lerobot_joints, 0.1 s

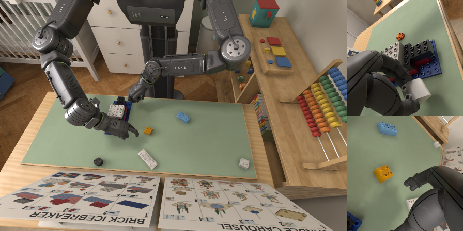R joints 61 29 -76 68 101 -60 -65, 537 -69 88, -1 0 -100, -1 100 0, 81, tips 13 -10 103, 20 88 105, 6 90 106, -9 34 55, -18 33 49. L joints 71 25 -108 115 37 -47 45, 355 -44 86, 0 1 -100, -43 90 1, 26, tips 12 -21 104, 20 -59 105, 6 -59 105, -8 -34 48, -18 -34 44. Torso joints 741. Base. Camera 803 132 700, -51 0 -86, -5 100 3
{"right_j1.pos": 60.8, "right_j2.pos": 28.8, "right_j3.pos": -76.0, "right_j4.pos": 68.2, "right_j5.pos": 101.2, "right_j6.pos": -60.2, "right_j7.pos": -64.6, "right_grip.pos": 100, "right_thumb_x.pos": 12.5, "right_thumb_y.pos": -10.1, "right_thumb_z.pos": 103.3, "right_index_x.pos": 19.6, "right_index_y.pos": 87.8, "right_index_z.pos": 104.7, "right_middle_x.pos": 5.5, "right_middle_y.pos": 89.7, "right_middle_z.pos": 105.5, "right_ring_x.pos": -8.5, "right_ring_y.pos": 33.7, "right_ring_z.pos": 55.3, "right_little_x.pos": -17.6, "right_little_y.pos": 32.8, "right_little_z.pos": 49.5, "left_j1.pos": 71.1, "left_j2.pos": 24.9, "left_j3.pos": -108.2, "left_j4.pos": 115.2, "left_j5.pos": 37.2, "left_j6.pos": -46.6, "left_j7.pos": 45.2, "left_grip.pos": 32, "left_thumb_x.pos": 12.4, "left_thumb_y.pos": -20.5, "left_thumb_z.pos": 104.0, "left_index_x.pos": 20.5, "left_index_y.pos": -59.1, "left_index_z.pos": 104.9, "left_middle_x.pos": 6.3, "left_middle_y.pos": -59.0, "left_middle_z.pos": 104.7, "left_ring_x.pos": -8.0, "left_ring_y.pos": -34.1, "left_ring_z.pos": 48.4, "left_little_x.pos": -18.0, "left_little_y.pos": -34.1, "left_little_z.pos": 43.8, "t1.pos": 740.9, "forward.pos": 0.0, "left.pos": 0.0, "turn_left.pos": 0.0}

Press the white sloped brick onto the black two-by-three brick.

{"right_j1.pos": 60.7, "right_j2.pos": 28.7, "right_j3.pos": -76.0, "right_j4.pos": 68.2, "right_j5.pos": 100.9, "right_j6.pos": -60.0, "right_j7.pos": -64.5, "right_grip.pos": 100, "right_thumb_x.pos": 12.6, "right_thumb_y.pos": -10.3, "right_thumb_z.pos": 103.7, "right_index_x.pos": 19.6, "right_index_y.pos": 89.6, "right_index_z.pos": 104.6, "right_middle_x.pos": 5.7, "right_middle_y.pos": 89.4, "right_middle_z.pos": 105.6, "right_ring_x.pos": -8.6, "right_ring_y.pos": 33.7, "right_ring_z.pos": 55.0, "right_little_x.pos": -17.3, "right_little_y.pos": 32.9, "right_little_z.pos": 49.6, "left_j1.pos": 80.3, "left_j2.pos": 10.6, "left_j3.pos": -113.4, "left_j4.pos": 101.3, "left_j5.pos": 62.3, "left_j6.pos": -32.6, "left_j7.pos": 20.5, "left_grip.pos": 14, "left_thumb_x.pos": 16.3, "left_thumb_y.pos": -47.5, "left_thumb_z.pos": 94.0, "left_index_x.pos": 18.7, "left_index_y.pos": -45.7, "left_index_z.pos": 101.0, "left_middle_x.pos": 5.2, "left_middle_y.pos": -45.0, "left_middle_z.pos": 99.7, "left_ring_x.pos": -8.0, "left_ring_y.pos": -35.1, "left_ring_z.pos": 47.5, "left_little_x.pos": -18.0, "left_little_y.pos": -35.1, "left_little_z.pos": 42.8, "t1.pos": 740.9, "forward.pos": 0.1, "left.pos": 0.0, "turn_left.pos": 0.0}
